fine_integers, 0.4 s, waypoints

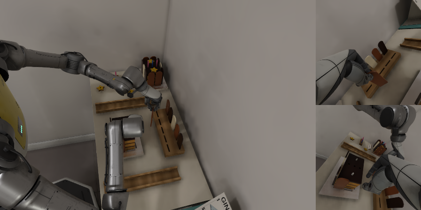R 533 -59 200, 0 2 -100, 47 88 2, 9, tips 16 33 134, 17 68 135, 7 47 80, -11 43 71. L 692 47 184, 1 -1 -100, -84 54 -2, 0, tips 18 -44 133, 18 -60 134, 7 -49 68, -11 -47 60. Base. Camera 314 -623 1105, 34 56 -75, 90 -44 8
53340,-5905,20036,-7598,-30472,-350,872,1562,3286,13440,1665,6833,13543,690,4724,7996,-1096,4310,7126,69188,4663,18394,-14944,27536,-239,0,1758,-4406,13300,1784,-5955,13393,729,-4856,6760,-1066,-4689,6031,0,0,0

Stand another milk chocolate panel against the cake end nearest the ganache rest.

62115,-8908,20965,-13972,-28170,-161,872,1590,3262,13445,1651,6875,13545,685,4716,7997,-1095,4303,7169,64081,9954,18153,-8551,30260,-505,0,2058,-7298,11884,2383,-3056,11893,725,-4853,6745,-1065,-4697,6033,-9,-13,-2
